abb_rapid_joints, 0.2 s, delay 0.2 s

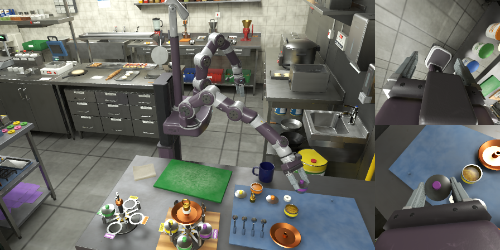R joints 14 54 47 26 -62 24 -97, 673 -427 114, 51 -50 -70, -70 -71 0, 61. L joints 46 3 30 111 21 35 -44, 318 388 233, 18 -11 -98, 32 -93 16, 94. Torso joints 825. Base. Camera 404 -1511 1041, -23 84 -50, 97 24 -5
T_ROB_R: MoveAbsJ [14.3,53.8,47.0,26.4,-62.4,23.8,-97.3], vmax, fine, tool0;
T_ROB_R: g_MoveTo 60.7;
T_ROB_L: MoveAbsJ [46.0,2.7,30.1,111.3,21.3,34.7,-43.7], vmax, fine, tool0;
T_ROB_L: g_MoveTo 94.0;
Set_torso [824.8];
Set_base [0.0,0.0,0.0];

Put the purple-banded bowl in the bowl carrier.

T_ROB_R: MoveAbsJ [18.2,29.8,61.2,36.8,-63.7,26.6,-93.2], vmax, fine, tool0;
T_ROB_R: g_MoveTo 50.7;
T_ROB_L: MoveAbsJ [46.0,2.2,31.2,110.7,21.4,34.5,-43.7], vmax, fine, tool0;
Set_torso [826.1];
Set_base [0.2,-0.1,0.0];
